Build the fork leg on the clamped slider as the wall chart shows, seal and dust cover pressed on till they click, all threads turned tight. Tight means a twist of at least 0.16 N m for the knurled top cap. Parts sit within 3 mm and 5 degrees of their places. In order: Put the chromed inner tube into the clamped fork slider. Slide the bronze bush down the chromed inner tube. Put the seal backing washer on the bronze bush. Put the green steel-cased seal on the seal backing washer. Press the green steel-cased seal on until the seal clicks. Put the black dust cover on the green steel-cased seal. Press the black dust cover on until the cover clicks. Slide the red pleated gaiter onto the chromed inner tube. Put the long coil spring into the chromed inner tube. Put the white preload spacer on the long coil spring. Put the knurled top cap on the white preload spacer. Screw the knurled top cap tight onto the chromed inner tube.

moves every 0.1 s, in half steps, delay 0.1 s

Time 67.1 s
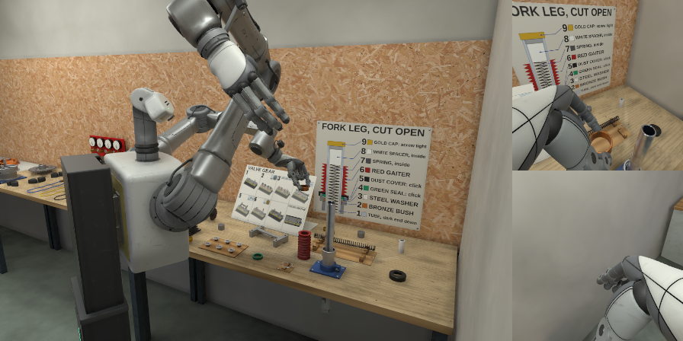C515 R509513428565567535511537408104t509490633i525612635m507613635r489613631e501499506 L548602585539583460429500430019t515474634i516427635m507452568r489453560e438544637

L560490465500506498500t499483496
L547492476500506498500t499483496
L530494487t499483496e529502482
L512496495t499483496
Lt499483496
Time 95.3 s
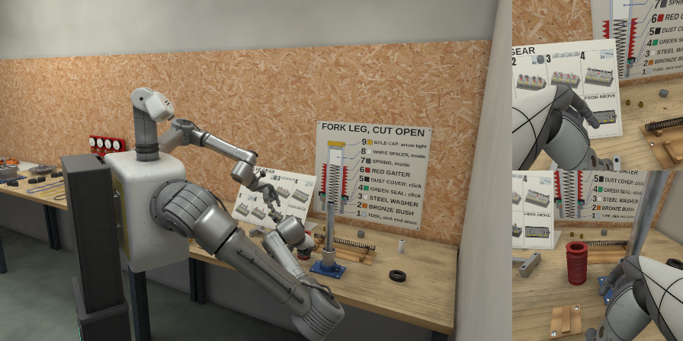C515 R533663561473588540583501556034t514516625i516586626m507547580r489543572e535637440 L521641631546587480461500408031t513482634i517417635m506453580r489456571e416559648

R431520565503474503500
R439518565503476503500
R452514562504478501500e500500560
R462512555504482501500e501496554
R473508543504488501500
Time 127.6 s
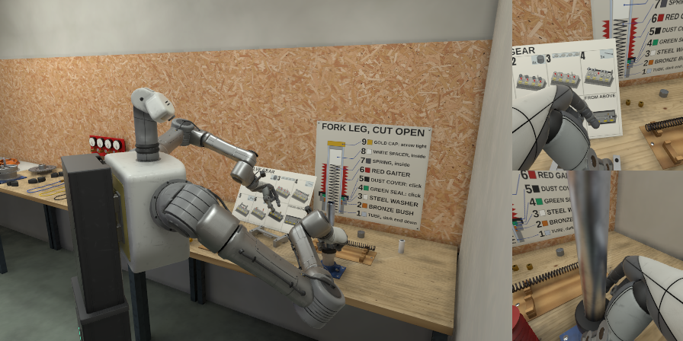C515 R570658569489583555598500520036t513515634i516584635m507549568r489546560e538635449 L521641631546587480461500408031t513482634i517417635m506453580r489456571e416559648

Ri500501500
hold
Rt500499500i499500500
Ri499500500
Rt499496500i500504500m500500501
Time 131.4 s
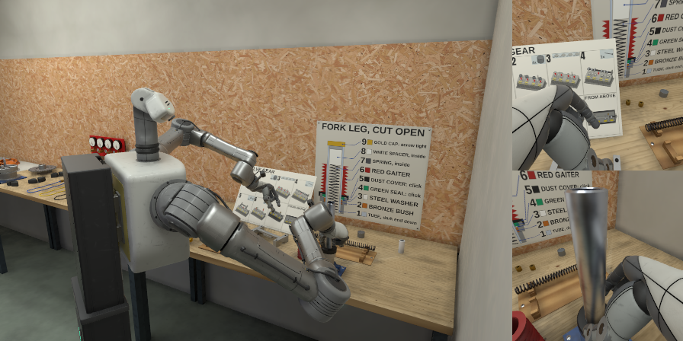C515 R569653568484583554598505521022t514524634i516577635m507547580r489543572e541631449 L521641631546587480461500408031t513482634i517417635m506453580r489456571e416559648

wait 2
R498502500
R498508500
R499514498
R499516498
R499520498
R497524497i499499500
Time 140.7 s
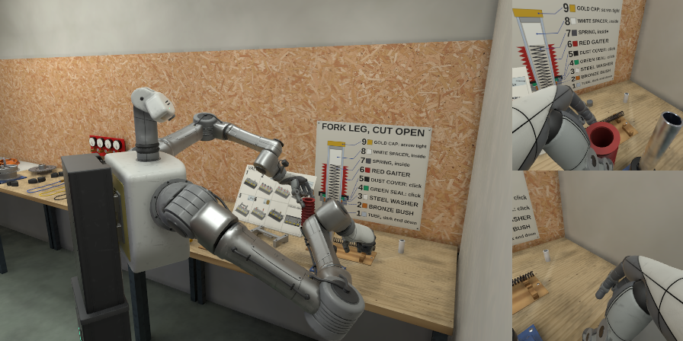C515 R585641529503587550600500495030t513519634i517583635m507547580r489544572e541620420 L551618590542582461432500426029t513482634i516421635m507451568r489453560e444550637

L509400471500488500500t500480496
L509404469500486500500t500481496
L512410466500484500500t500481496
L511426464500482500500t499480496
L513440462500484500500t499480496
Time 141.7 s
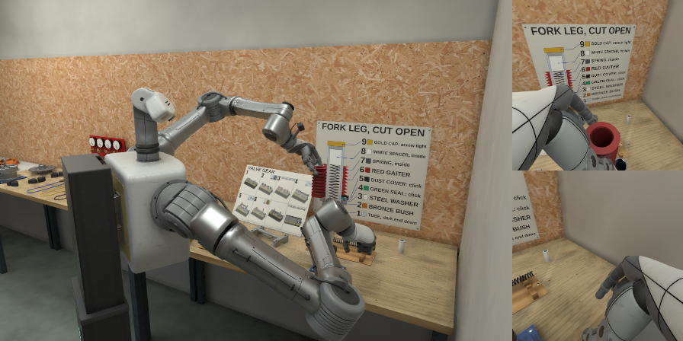C515 R585641529503586550600500494030t513519634i517583635m507547580r489544572e541620420 L558584576551582473453500412029t513482634i516422635m507451568r489453560e454529621

Lt499480496
L500498498t499480496
L514498491t499480496
L529498482t498480496
L538498478t498480496
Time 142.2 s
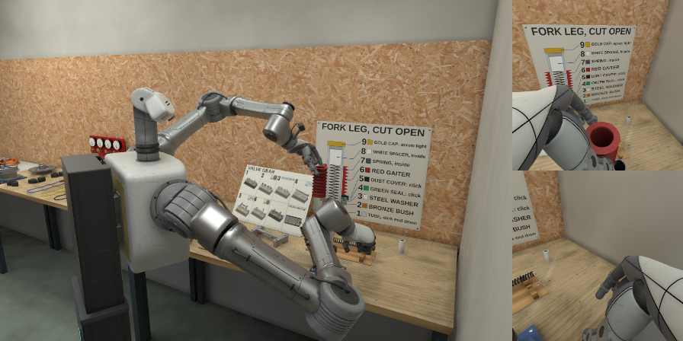C515 R585641529503586550600500495030t513519634i517583635m507547580r489544572e541620420 L559584575551582473453500412029t513482634i516422635m507451568r489453560e455530620

L540500479t498480496
L531506483t498480496
L517514490t498480496
L505518497t498480496
L500518500t498480496
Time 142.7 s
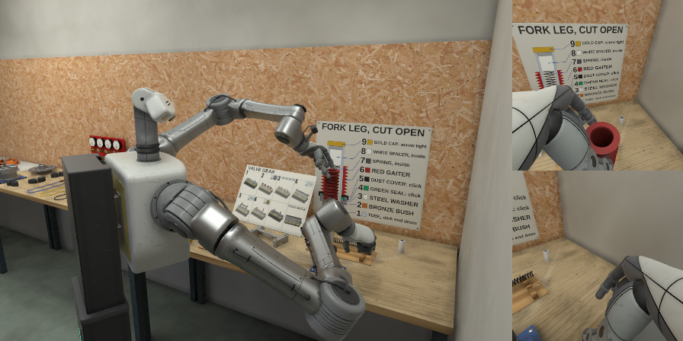C515 R585641529503586550600500494030t513519634i517583635m507547580r489544572e541620420 L569586570550582473453500412029t513482634i516422635m507451568r489453560e463532615

L498518501t498480496
L496518499t498480496
L496518499t498480496
L496516501t498481496
L496508501t497481496
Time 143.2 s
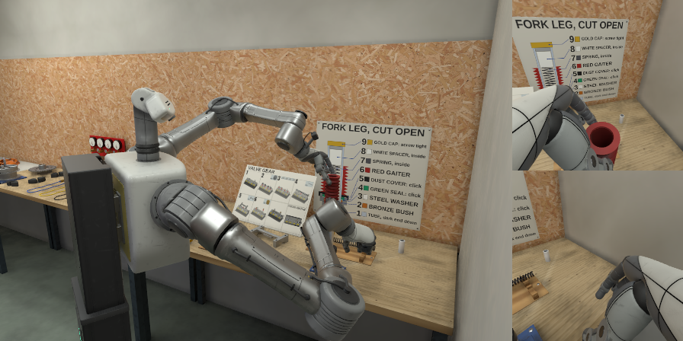C515 R585641529503586550600500495030t513519634i517583635m507547580r489544572e541620420 L569592570551582473453500412029t513482634i516422635m507451568r489453560e465534615

L496502501t497480496
Lt497480496
Lt497480496
Lt497480496
Lt497480496i503520495
Lt497480496
L496496501t497480496
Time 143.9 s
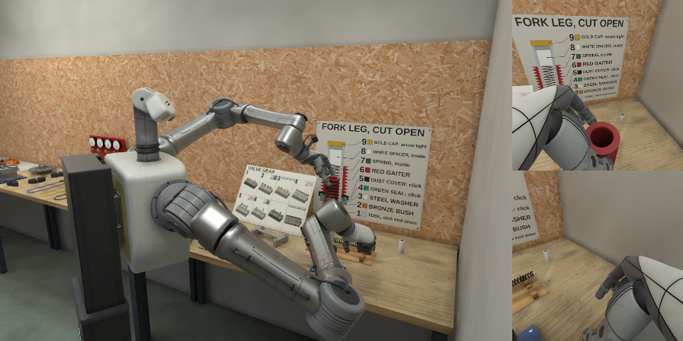C515 R585641529503586550600500495030t513519634i517583635m507547580r489544572e541620420 L569593570551582473453500412029t513482634i516422635m507451568r489453560e465535615

Lt497480496
Lt497480496
L496498501t497480496i503519496
Lt497480496
L496510501t497480496
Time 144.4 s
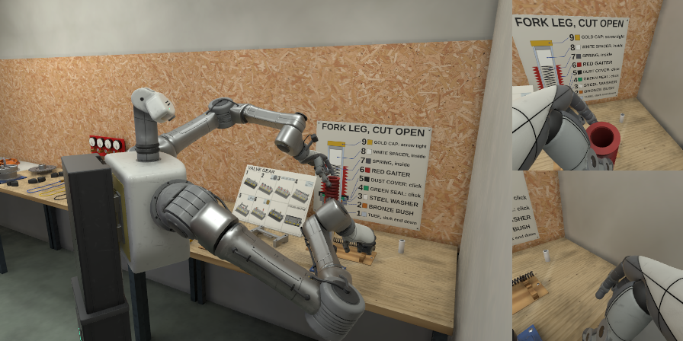C515 R585641529503586550600500495030t513519634i517583635m507547580r489544572e541620420 L569593570551582473453500412029t513482634i517422635m507451568r489453560e465535615

L496530501t497480496
L496552501t497480496
L498566501t497480496
L498572501t497480496
L496574501t497480496
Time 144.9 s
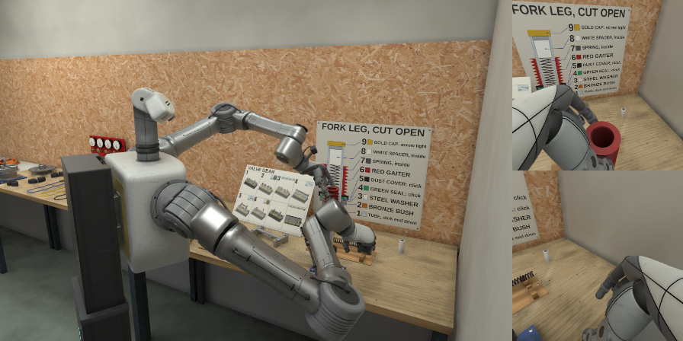C515 R585641529503586550600500495030t513519634i517583635m507547580r489544572e541620420 L569605570551582473453500412030t513483634i518421636m507451568r489453560e467540616

L496574501t497480496
L496574499t497479496e520540495
L496572499t498479496
L496566501t498479496
L496556501t498479496
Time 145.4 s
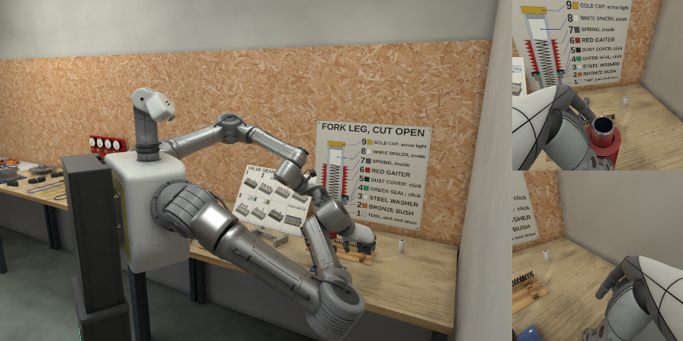C515 R585641529503586550600500495030t513519634i517583635m507547580r489544572e541620420 L569625570551582473453500412031t513483634i518421636m507451568r489453560e471550615

L496542501t498479496
L496524501t498479496
Lt498479496
Lt498479496
Lt499479496
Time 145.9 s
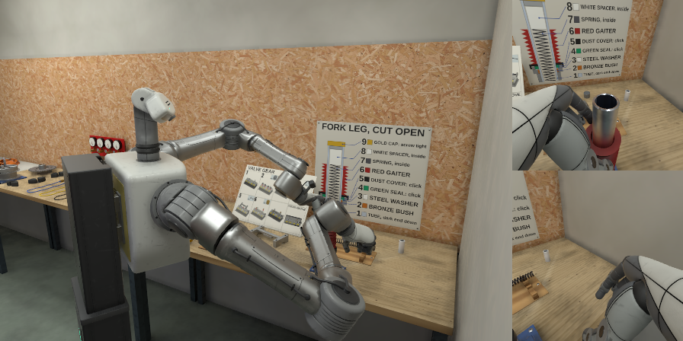C515 R585641529503586550600500495030t513519634i517583635m507547580r489544572e541620420 L569634570551582473453500412031t513483634i518421636m507451568r489453560e473557615

Lt499479496
L496498499t499489499i500510498
Lt500501500i500501500
Li500499500
hold
Lt500501500
Li501500500
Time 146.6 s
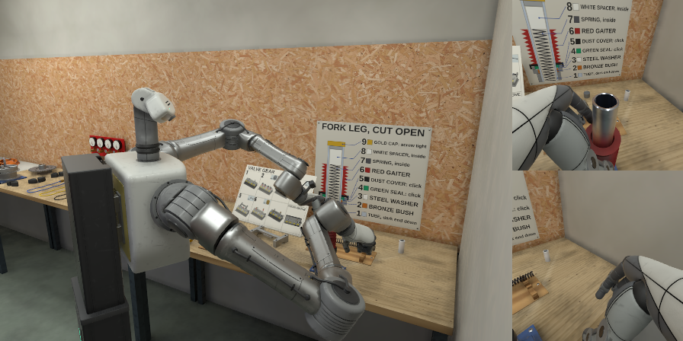C515 R585641529503586550600500495030t513519634i517583635m507547580r489544572e541620420 L568634570551582473453500412034t513485634i518418636m507451568r489453560e473557615

Lt499505500i500496500m500500501
Lt499505500i499491500m500501506r500502505
Lt500503500i499493500m500502508
Lt500499500m500502508r500501506
Li499500499m500500506r500501506
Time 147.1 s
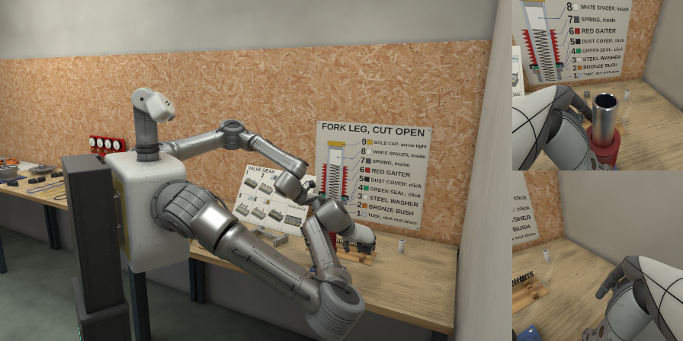C515 R585641529503586550600500495030t513519634i517583635m507547580r489544572e541620420 L568633570551582473453500412042t512490634i517410636m507453575r489455565e473557615

hold
Lm500499502r500501504
Lm500500501r500501502
Lm500500501
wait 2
R478486497498500500500 L479494509t500499500i500504500
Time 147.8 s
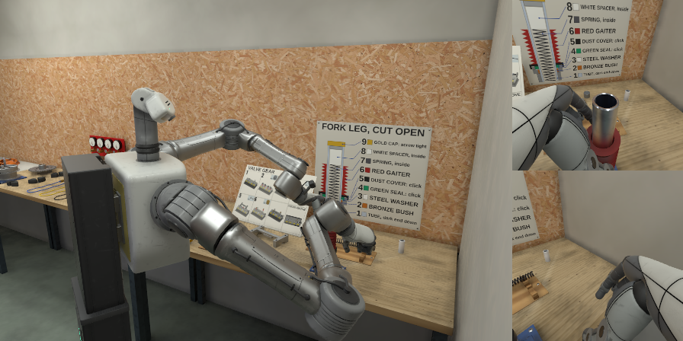C515 R585641529503586550600500495030t513519634i517583635m507547580r489544572e541620420 L568634570551582473453500412040t512488634i516410635m507453580r489457571e473557615

R457472492496498499500 L460488521t501495500i500506500
R445446480 L441484533t501492500
R440430469e506464475 L432484541t501492500i500505500
R433436453e500462459 L438492553501500504500t499501500i500502500
R431454444e490472448 L450504562502502507500t500496499i501509499m500500498r500500498
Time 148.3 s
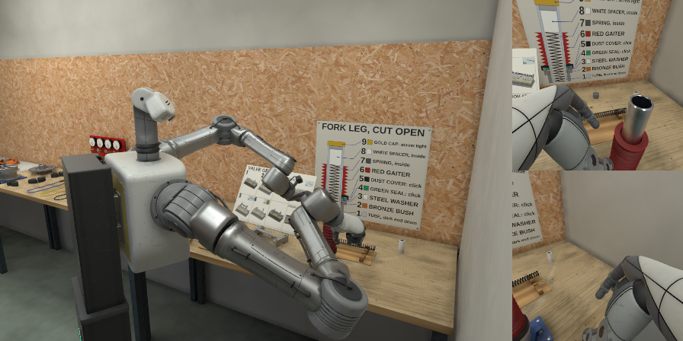C515 R573629524503587549600499495030t513519634i517583635m507547580r489544572e541616417 L556631578551582473453500412029t513480634i516417635m507453580r489457571e465553623

R449482457500500502500 L469508550503502505500t500501500i500502500m500500501r499500500
R467506475 L486506534501502502500t501497500m500500501r500500501
R477518486 L494506525501502502500t500494500i500505500m501500500r500499500
R475518492500498500500e474556504 L494506523501502502500t500500501i500499500m500500501r501500500
R476516490e448624537 L492506523501500502500t500501500m500500501
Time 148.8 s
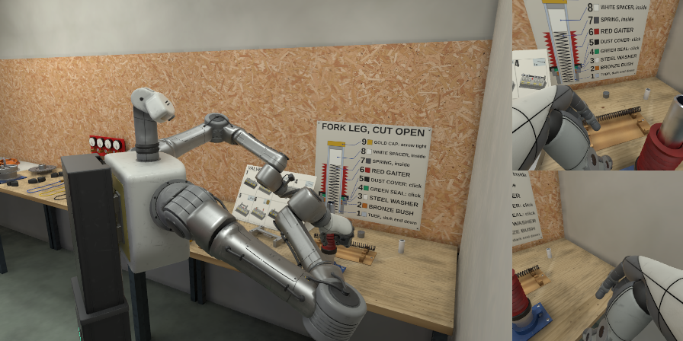C515 R562628515503587549600500495030t513519634i517583635m507547580r489544572e538613408 L551633588547584473451500413023t514477634i517423635m507453580r489456571e456552630

R476514490500500498500e415686586 L490506522501500502500m499500500
R477520486e379706633 L492506523501502502500
R473530483500502500500e351688664 L491506529501502502500r499500500
R468536480500504502500e338646675 L490508535501500502500
R465536481e340600675 L489508536501500502500
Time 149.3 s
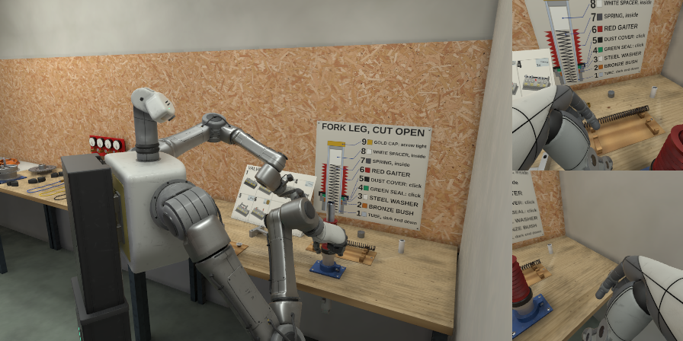C515 R557634511502586551600500496030t513519634i517583635m507547580r489544572e512656432 L549635595545585474450500413027t514479634i517419635m506453580r489457571e453552632

R467534484e354558662 L490508533501502502500
R472530487e383526632 L491508527501502502500
R485518492e436508575 L495504513
hold
hold
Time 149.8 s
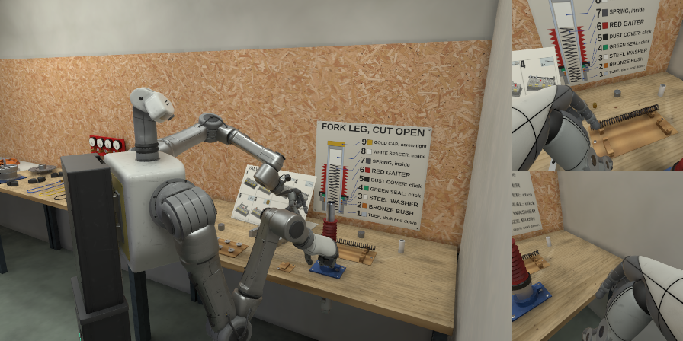C515 R550641508503586550600500495030t513519634i517583635m507547580r489544572e480671467 L547637602543586474449500414027t514479634i517419635m506453580r489457571e449553635

R499498498
hold
hold
hold
L500498498
hold
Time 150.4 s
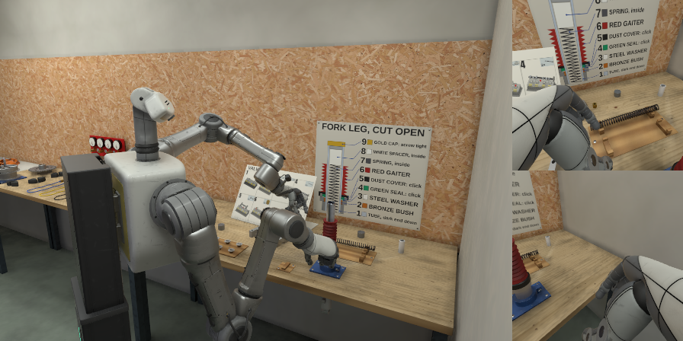C515 R550641508503587550600500495030t513519634i517583635m507547580r489544572e480671468 L548637602543586475449500414027t514479634i517419635m506453580r489457571e449553635

hold
hold
B501499500
B508494500
B520487500
B532479500
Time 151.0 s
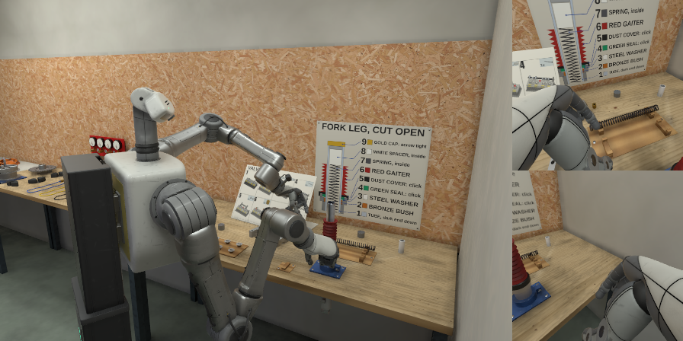C515 R551640508503587550600500494030t513519634i517583635m507547580r489544572e481671468 L548637602544586475449500414027t514479634i517419635m506453580r489457571e451553634

B541472500
B547468500
L499496496 B549468501
B546470501
B539473500
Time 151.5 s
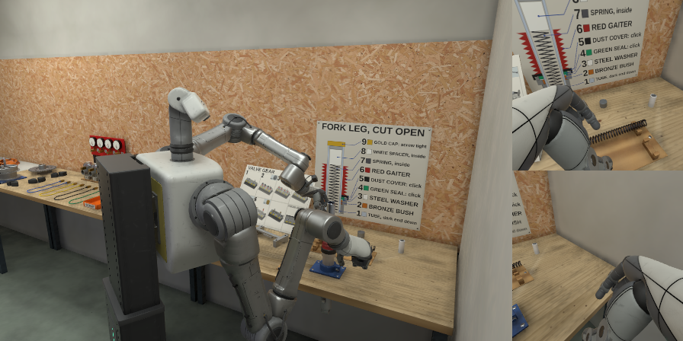C515 R578641507503587550600500495030t513519634i517583635m507547580r489544572e507671467 L576638601543587475449500414027t514479634i517419635m506453580r489457571e477553633

L492496498500500500500 B530479500
B519487500
hold
hold
hold
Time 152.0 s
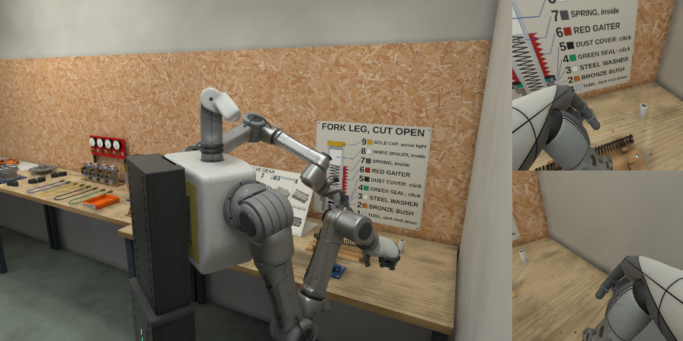C515 R595641506502587550600500495030t513519634i517583635m507547580r489544572e524671466 L592637600543587475449500414027t514479634i517419635m506453580r489457571e493552633

hold
hold
hold
hold
hold
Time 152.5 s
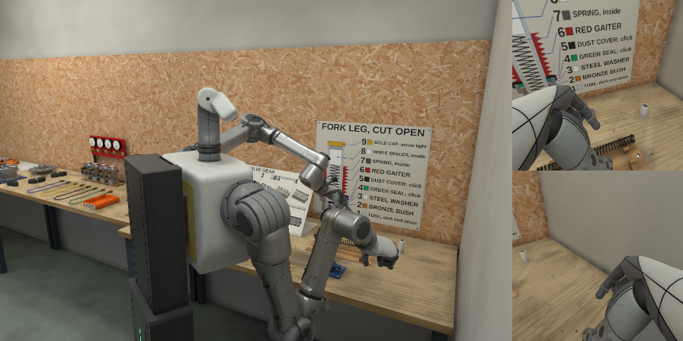C515 R594641507503587550600500495030t513519634i517583635m507547580r489544572e524671466 L591637600543587475450500414027t514479634i517419635m506453580r489457571e493553633

hold
hold
L512514503
L525532508
L536548511500500498500
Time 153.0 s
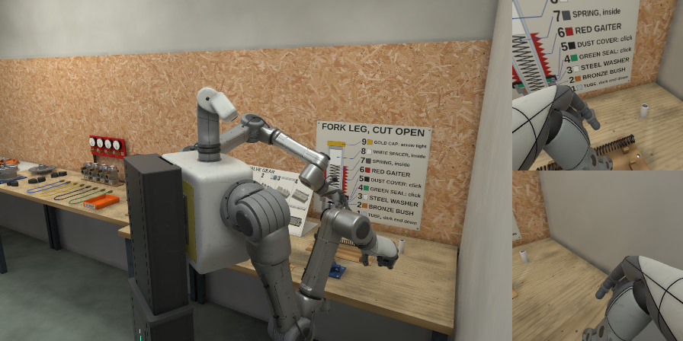C515 R594641507503587550600500495030t513519634i517583635m507547580r489544572e524671466 L592638601543587475450500414027t514479634i517419635m506453580r489457571e494554633

L544558515499500498500
L546562515
L546560515499500498500
L540554514501500496500
L534544512501500496500
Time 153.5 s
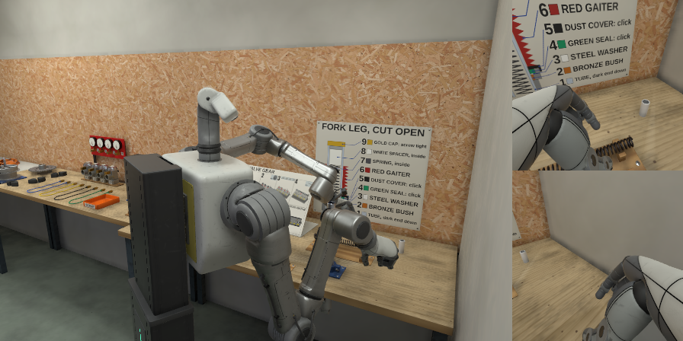C515 R594641507503587550600500495030t513519634i517583635m507547580r489544572e524671466 L604654604543586473449499414027t514479634i517419635m506453580r489457571e502566629

L525534508
L517524506
L510512502500500498500
hold
L498498500
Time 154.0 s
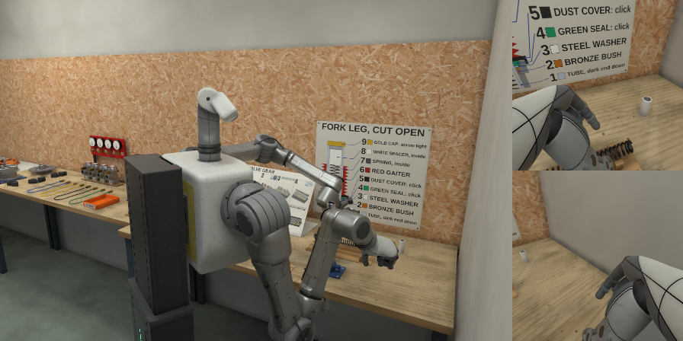C515 R594641507503587550600500495030t513519634i517583635m507547580r489544572e524671466 L611662607545585473449500414027t514479634i517419635m506453580r489457571e506574626

hold
L500500498
L515514489
L529528480
L539540475500498500500
L537542474
